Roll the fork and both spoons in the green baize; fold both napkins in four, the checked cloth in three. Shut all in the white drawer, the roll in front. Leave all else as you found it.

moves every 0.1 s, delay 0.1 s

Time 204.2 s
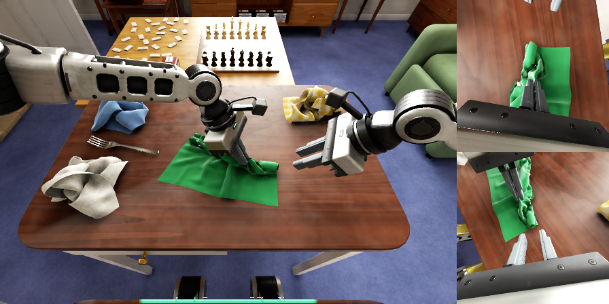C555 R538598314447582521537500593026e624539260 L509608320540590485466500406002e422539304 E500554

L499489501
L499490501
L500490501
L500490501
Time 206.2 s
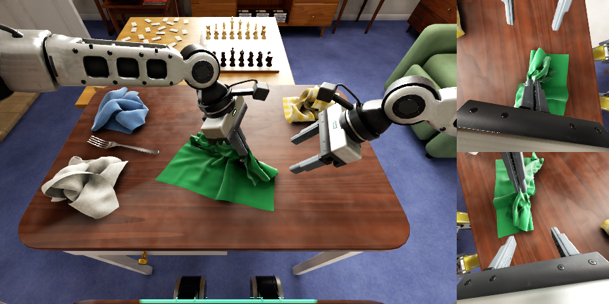C555 R535598317445583510517500599070e621540265 L509600321540590485466500406002e421535304 E500554

R494500509500484499500
R494500508500484499500
R494499508500484499500
R495500509500484498500
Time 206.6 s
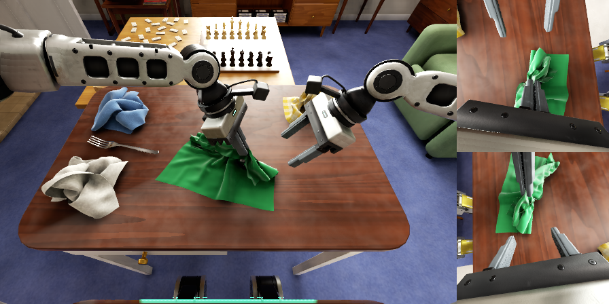C555 R532598321445584494489500599070e615543276 L509600321540590485466500406002e421535304 E500554

R495500509501484498500
R496500508501485499500e486498518
R496500507500487499500e487498516
R497500506500490499500
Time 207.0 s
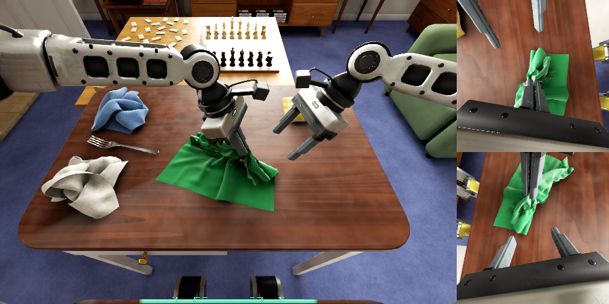C555 R531598325449585484469499595070e610543282 L509600321540590485466500406002e421534304 E500554

R498500504500494500500
hold
hold
hold
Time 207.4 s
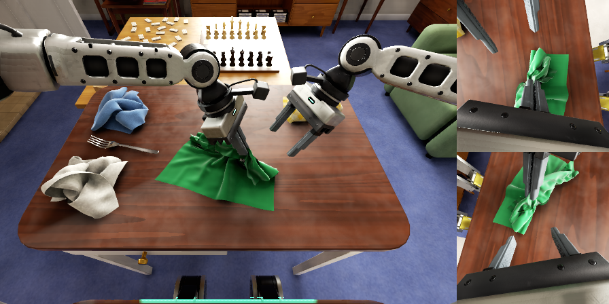C555 R530597326451585480462500593070e607543285 L509600321540590485466500406002e420534304 E500554

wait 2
R500500500498501499460
R499500499497504499460
R498500499494507499460
R499500498492510498482
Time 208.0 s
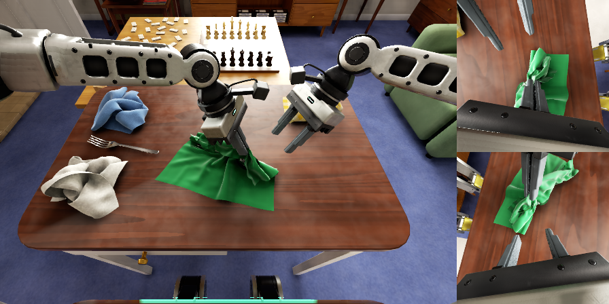C555 R530597326451585479465502594034e607543285 L509600321540590485466500406002e421534304 E500554

R498499498490512498500
R498499498489514498500
R497499498489514498500
R497500498489514497500
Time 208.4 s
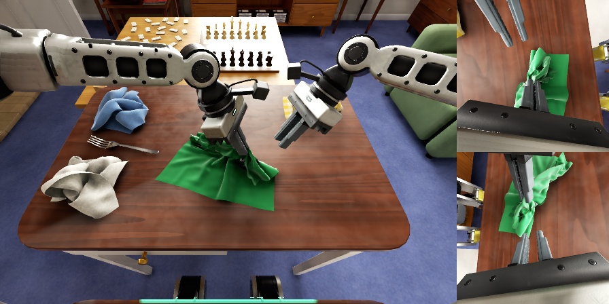C555 R529597325449583476482517597016e606543286 L509600321540590485466500406002e421534304 E500554

R497499497489514497500
R497499498489514498500
R498499498489514498500
R497499498489514498500
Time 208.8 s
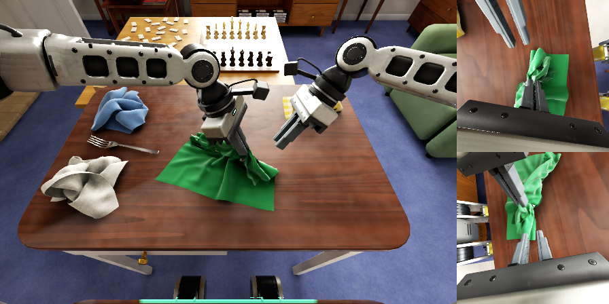C554 R528597324447580473506535594016e606544286 L509600321540590485466500406002e420534304 E500554

R497499498489514498500e500496501
R497500498489513498500
R498499498489513498500
R498500498488514498500
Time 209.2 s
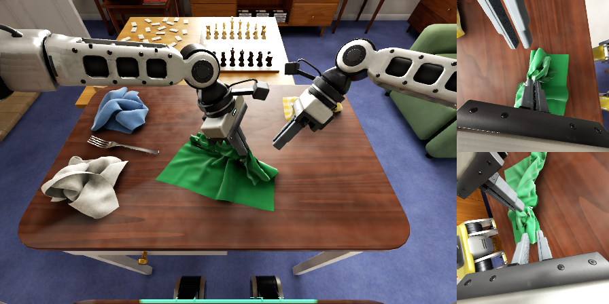C554 R526597323444577472526549583016e606543286 L509600321540590485466500406002e421535304 E500554

R497500498489514498500
R497499498489514498500
R497499498489514497500
R498499499489514497500
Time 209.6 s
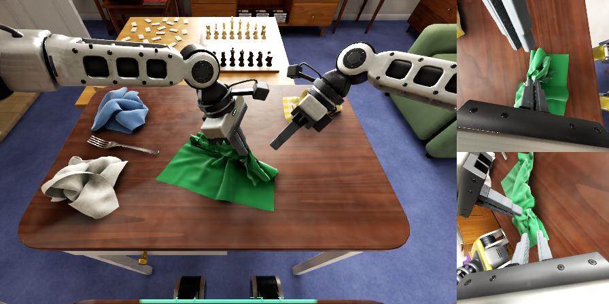C555 R525596322440575471541560569016e606543286 L509600321540590485466500406002e421535304 E500554

R497499499489514498500
R497499498489514498500
R497499498489513498500
R497500498490512498500
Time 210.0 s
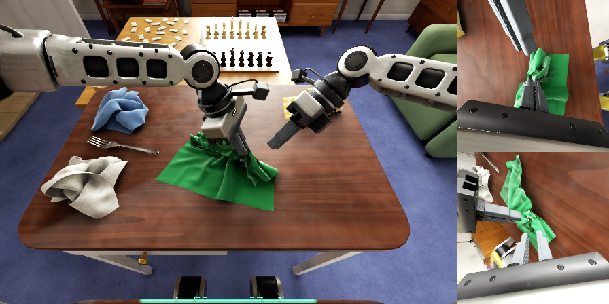C555 R524596322437572472558568544016e607543285 L509600321540590485466500406002e421534304 E500554

R496502498492510498500
R494504498494508499500
R492506497496505500500
R492508496e497501503
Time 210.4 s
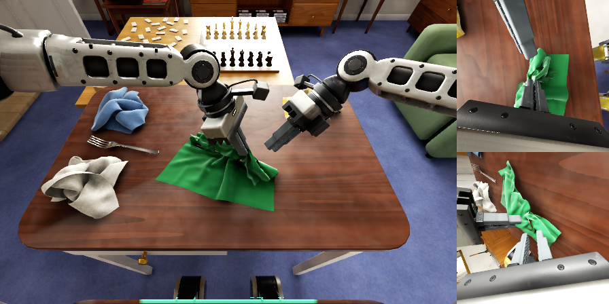C555 R522597321434570473565571528016e607544285 L509600321540590485466500406002e421535304 E500554

R492509496
R493507498
R495506498
R497504499
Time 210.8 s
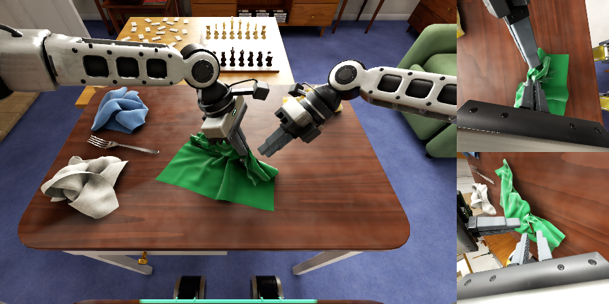C555 R519600319434570473564572527016e606545286 L509600321540590485466500406002e421534304 E500554

R498502499
hold
hold
hold
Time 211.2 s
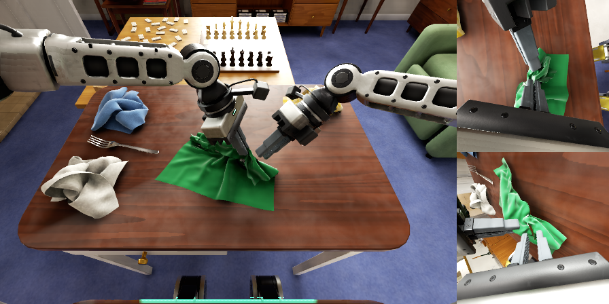C555 R518601319434570473564572527016e605545286 L509600321540590485466500406002e420534304 E500554

hold
R500500500500500500497
R500500499
R500500498
R500502497
R500503496
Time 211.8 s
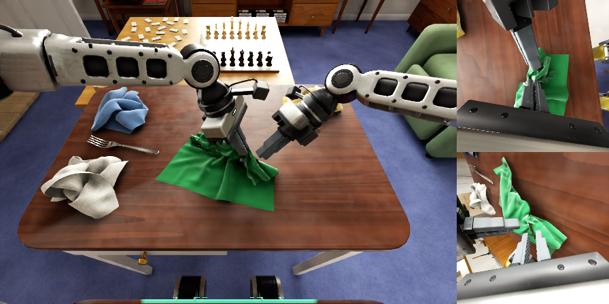C555 R518601319434570473564572527013e606545286 L509600321540590485466500406002e420534304 E500554

R500504495
R499504495
R497505497
R495505498
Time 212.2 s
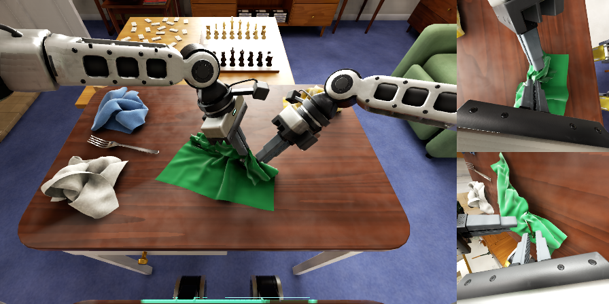C555 R518603317434570473564572527013e606546285 L509600321540590485466500406002e420534304 E500554

R495505498
R496504498
R497503498
R498502499
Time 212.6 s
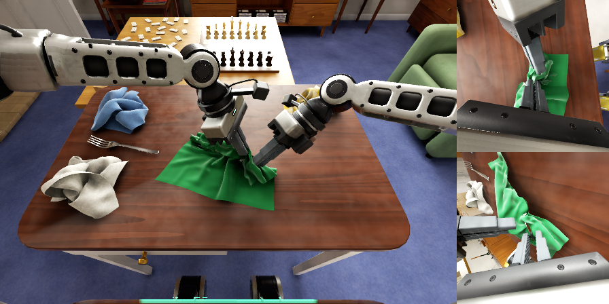C555 R516605316434570473564572527013e605547286 L509600321540590485466500406002e420534304 E500554

hold
hold
hold
R500500500500500500493
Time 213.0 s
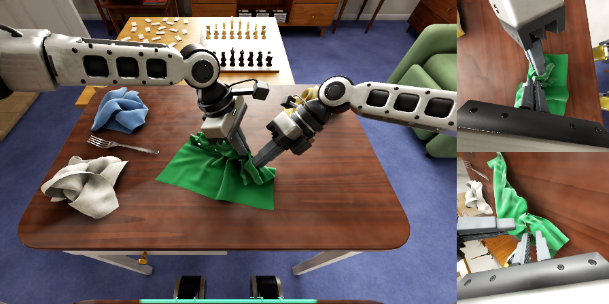C555 R515605316434570473564572527013e605547286 L509600321540590485466500406002e421534304 E500554

R500500500500500500493
hold
hold
hold
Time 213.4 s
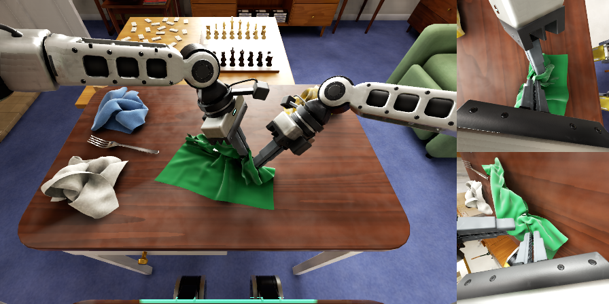C555 R515605316434570473565572527005e605547286 L509600321540590485466500406002e420534304 E500554

R500500500500500500490
hold
hold
hold
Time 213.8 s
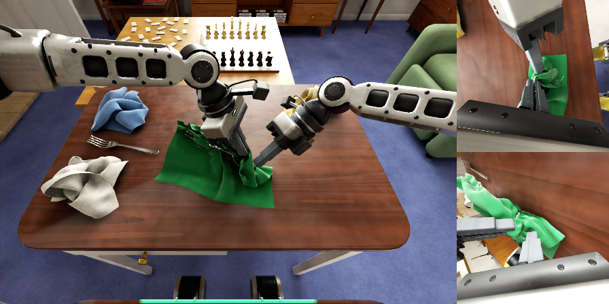C555 R515606316434570472565572527000e605547286 L509600321540590485466500406002e420534304 E500554

hold
hold
hold
R500500500
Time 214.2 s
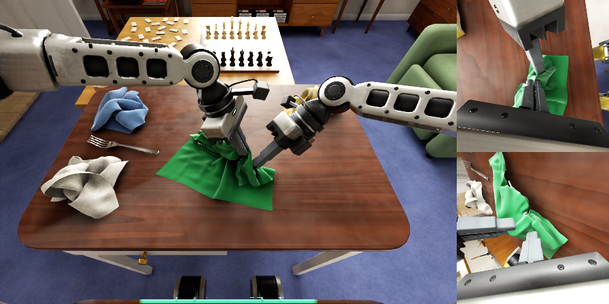C555 R515605316434570473565572527000e605547286 L509600321540590485466500406002e421534304 E500554

hold
hold
hold
hold
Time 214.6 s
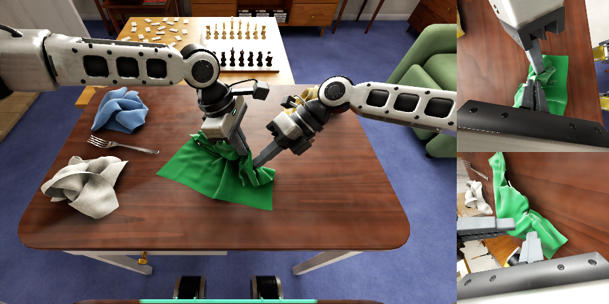C555 R515605316434570473565572527000e605547286 L509600321540590485466500406002e420534304 E500554

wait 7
R501499501500500500520
R503498502
R506495503
R507494503
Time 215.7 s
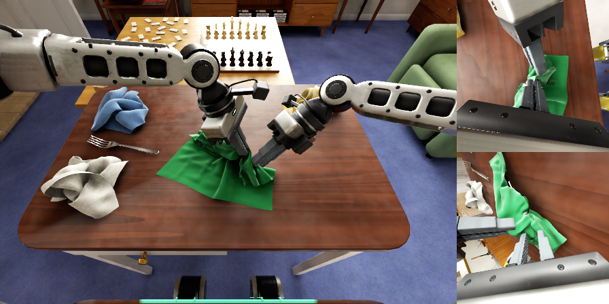C555 R517604316434570473565571527020e605547285 L509600321540590485466500406002e420534304 E500554

R508493504500500501500
R509493505499500502500
R508495504498500504500
R505497502497500508500
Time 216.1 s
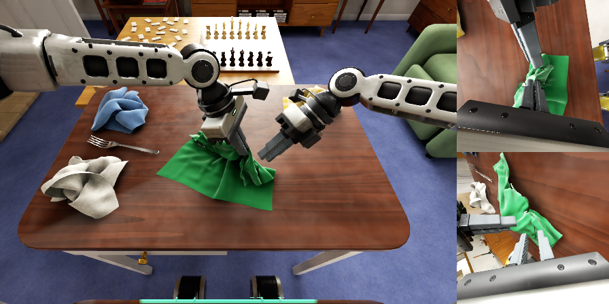C555 R520602318432568472563573526020e607546285 L509600321540590485466500406002e421534304 E500554

R502499502496500511500
R501500501494500513500
R501501501494500514500
R501501500495500513500
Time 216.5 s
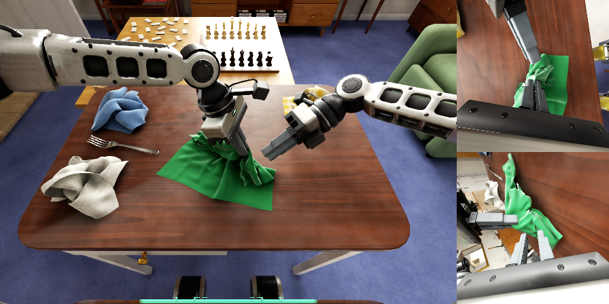C555 R521601319422554468550584520020e607551282 L509600321540590485466500406002e421534304 E500554

R501500500497500509500
R500500500498500505500
hold
R500500500499500501500
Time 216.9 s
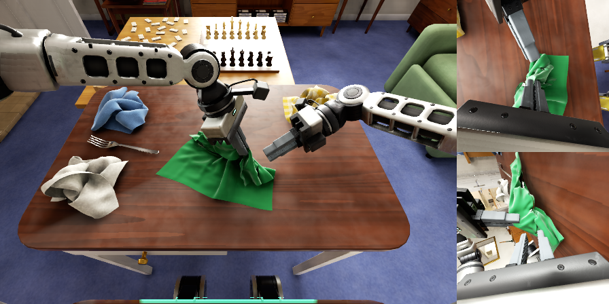C555 R521602319416543465539590517020e606555281 L509600321540590485466500406002e420534304 E500554

hold
hold
R500500499502501499520
R501499498504503497500
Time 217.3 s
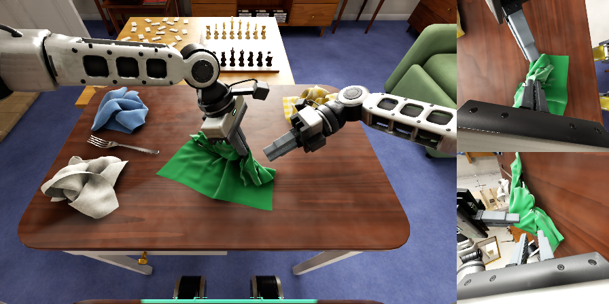C555 R521601319416542465539591516021e606556281 L509600321540590485466500406002e420534304 E500554

R504499497507505495500
R505498496510506493500
R506498495513507492500
R507497495514507492500e519481483
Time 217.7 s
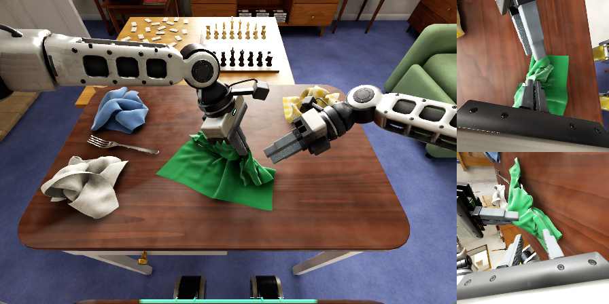C555 R523601317418553478548585524040e611552277 L509600321540590485466500406002e420534304 E500554

R507496494514507491500
R507496494514508491500
R505497494513508491500
R504498494511508491500
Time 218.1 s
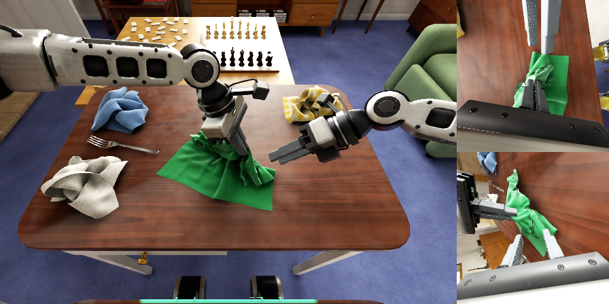C554 R526599314426567502563569535040e619543268 L509600321540590485466500406002e420534304 E500554

R499499493509509489500
R494501491507509487500
R490503491505510487500
R488505491503511486500
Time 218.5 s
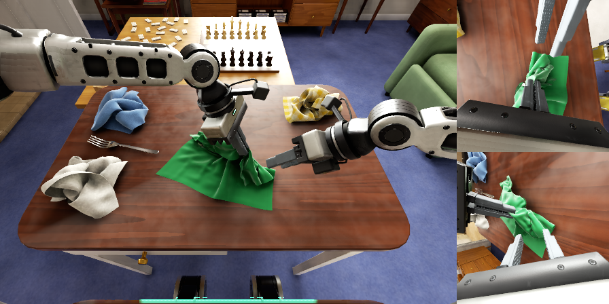C554 R524599311438576517577555534040e620540267 L509600321540590485466500406002e421534304 E500554

R487505491502512486500
R487504492502512486500
R487504491503512486500
R487505491503512486500e465511536
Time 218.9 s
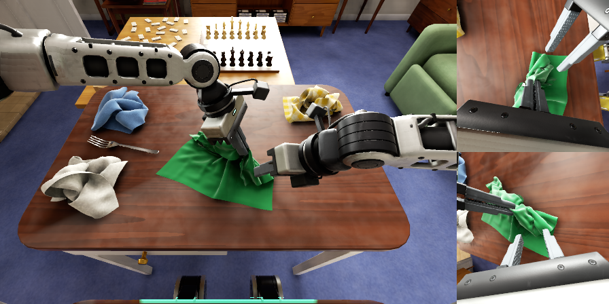C555 R518601306462587531592533519040e610545281 L509600321540590485466500406002e420534304 E500554

R488507493502510488500
R489508496501507491500
R491511499501504495500
R492513502501502497500
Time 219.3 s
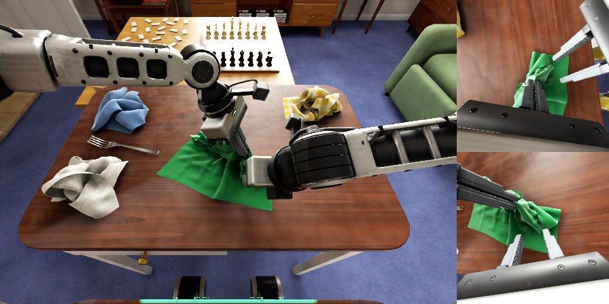C555 R514605304477590536597521510040e599549290 L509600321540590485466500406002e421535304 E500554

R494514504500501499500
R496512504
R497510504
R498509504
